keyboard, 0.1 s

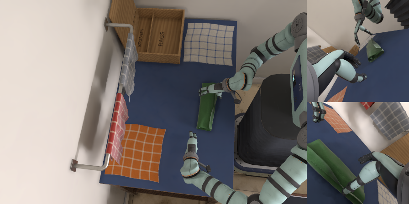R 162 1290 557, -14 99 2, -98 -14 16, 81, tips 13 -11 103, 18 89 104, 3 89 105. L 66 1318 345, 2 88 47, -3 47 -88, 29, tips 13 -19 104, 18 -60 105, 3 -60 105. Base. Camera 1364, -8 92 38, 100 9 0

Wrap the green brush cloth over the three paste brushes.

R> a8 f2 s4 l1 L> x1
